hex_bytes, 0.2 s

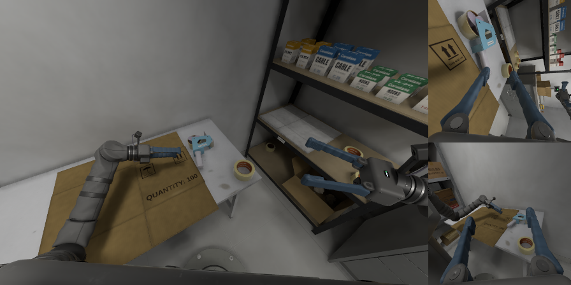R 254 306 229, -88 7 47, 47 0 88, 124. L -185 527 434, 84 41 35, 51 -81 -28, 48. Camera 677, 0 72 69, 100 0 0

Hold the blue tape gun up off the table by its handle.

8008008008008008000008DD7469CA7F57025B39C6
